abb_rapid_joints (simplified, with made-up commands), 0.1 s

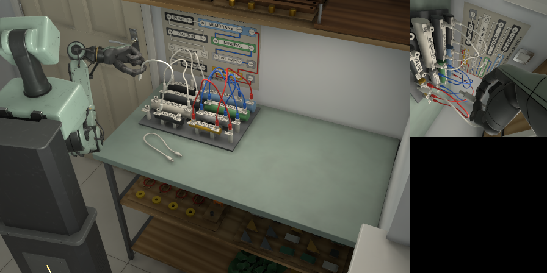R joints -22 41 98 -83 -103 -37, 634 -37 315, -32 -90 -31, 94 -33 0, 0, tips 25 45 130, 28 62 131, 8 54 76, -14 52 67. Torso joints 557. Base. Camera -783 -624 1249, 74 18 -65, 21 -98 -4
MoveAbsJ [-21.8,41.3,98.0,-82.6,-102.9,-37.2], v10, fine, tool0;
g_MoveTo 0.0;
Set_thumb [24.6,45.4,129.6];
Set_index [28.2,62.5,130.9];
Set_middle [8.3,53.7,75.8];
Set_ring [-14.2,51.6,67.4];
Set_torso [556.8];
Set_base [0.0,0.0,0.0];

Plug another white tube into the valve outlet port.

Set_thumb [23.5,57.9,122.4];
Set_index [27.2,51.5,124.4];
Set_middle [8.3,53.7,75.9];
Set_ring [-14.2,51.6,67.5];
Set_base [0.2,0.0,0.0];
